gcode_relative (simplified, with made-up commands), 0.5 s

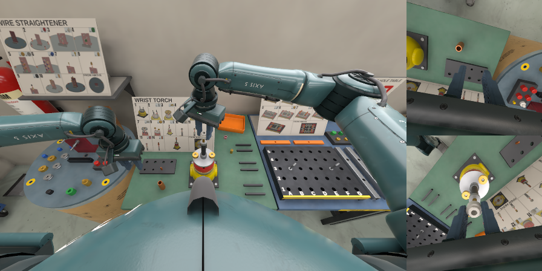R 415 -4 305, 1 0 -100, 50 86 0, 25. L 341 242 218, 0 0 -100, -1 100 0, 30. Base. Head 0 49. Camera 107 0 646, 66 0 -75, 0 -100 0

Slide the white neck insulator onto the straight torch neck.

T1 G91 G1 X0.1 Y-0.5 Z-7.1 A0.0 B0.0 C0.0 S0.0
